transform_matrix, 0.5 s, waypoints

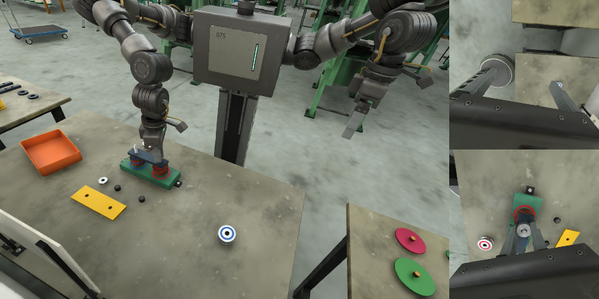R 525 -130 113, 0 0 -100, 94 33 -1, 26. L 441 390 337, 0 0 -100, 96 -28 0, 110. Base. Camera 984 183 612, -74 -15 -65, -28 95 10
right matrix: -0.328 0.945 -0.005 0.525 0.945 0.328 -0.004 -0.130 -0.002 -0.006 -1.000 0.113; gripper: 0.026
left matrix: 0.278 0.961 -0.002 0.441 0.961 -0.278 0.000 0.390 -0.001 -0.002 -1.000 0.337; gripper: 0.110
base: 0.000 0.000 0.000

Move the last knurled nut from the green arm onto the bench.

right matrix: -0.326 0.945 -0.004 0.577 0.945 0.326 -0.004 -0.109 -0.002 -0.005 -1.000 0.121; gripper: 0.000
left matrix: 0.278 0.961 -0.001 0.440 0.961 -0.278 0.000 0.390 -0.001 -0.001 -1.000 0.338
